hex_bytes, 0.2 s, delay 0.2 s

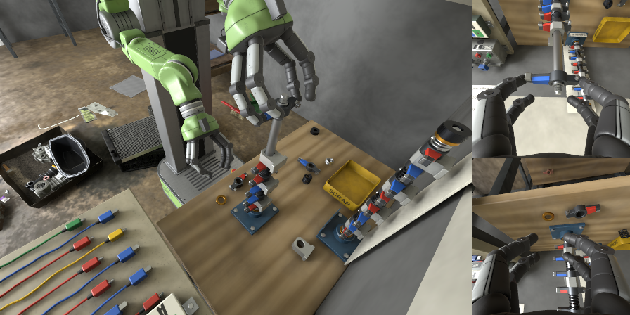R -31 461 365, 38 74 -55, 82 0 57, 39, tips 19 -28 146, 18 27 146, -18 27 146, -18 -28 146. L 84 188 277, 44 75 -50, 75 0 66, 79, tips 18 49 146, 18 -46 147, -18 -36 146, -18 36 146. Base. Camera 1285, 4 75 66, 100 -5 0

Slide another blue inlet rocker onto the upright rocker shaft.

800800800800800800A7480080080080080080080080080080080080092B7FB9538008008007EB800800800800800800800800800800800800800800800
